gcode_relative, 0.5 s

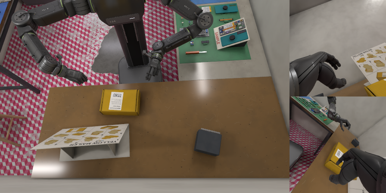R 437 -280 191, -1 1 -100, 27 96 0, 21, tips 13 16 105, 12 62 105, 6 37 63, -8 34 56, -18 33 50. L 486 94 186, 76 -45 -47, -54 -3 -84, 35, tips 13 -16 104, 20 -63 105, 5 -63 105, -9 -34 55, -18 -33 50. Base. Camera 969 120 1089, -38 -6 -92, 11 99 -11

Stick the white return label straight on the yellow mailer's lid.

T1 G91 G1 X-0.7 Y-2.8 Z0.3 A0.0 B0.0 C0.0 S21.0
T2 G91 G1 X0.3 Y0.1 Z-0.2 A0.0 B0.0 C0.0 S34.8
